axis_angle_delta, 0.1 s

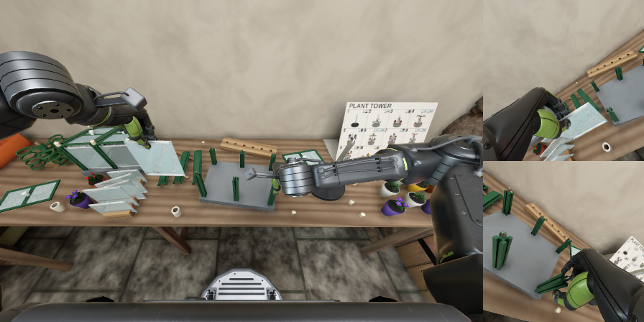R 407 -117 167, 1 -1 -100, 99 -14 1, 22, tips 15 21 124, 15 72 125, 6 43 74, -10 41 65, -21 40 59. L 421 251 354, 1 0 -100, -100 -1 -1, 0, tips 15 -41 124, 24 -53 125, 6 -54 125, -10 -43 56, -22 -41 51. Base. Head 0 49. Camera 101 1 646, 66 0 -75, 0 -100 0

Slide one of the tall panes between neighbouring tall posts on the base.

right position: 0.0 0.1 1.0; gripper: 2.1; thumb: 0.0 0.0 0.0; index: 0.0 0.0 0.0; middle: 0.0 0.0 0.0; ring: 0.0 0.0 0.1; little: 0.0 -0.1 0.1
left position: 0.0 -0.8 0.1; rotation: 0.92 -0.39 -0.04 0.1; thumb: 0.3 -1.8 -0.7; index: -0.3 1.1 -0.5; middle: -0.1 0.9 -0.5; ring: 0.0 0.0 0.0; little: 0.0 0.0 0.0
base: 0.0 0.0 0.0
